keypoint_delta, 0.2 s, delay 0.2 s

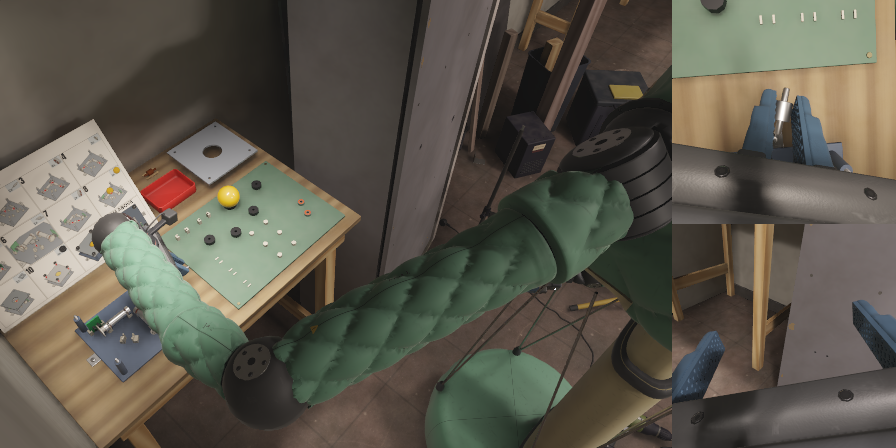R 548 1290 892, -97 14 17, 11 -34 93, 110. L -319 1026 695, 35 89 27, 54 5 -84, 15. Base. Camera 1983, 2 78 63, 100 -3 0

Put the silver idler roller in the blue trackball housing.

R500500500 L441499437486508462508509462 B500500500
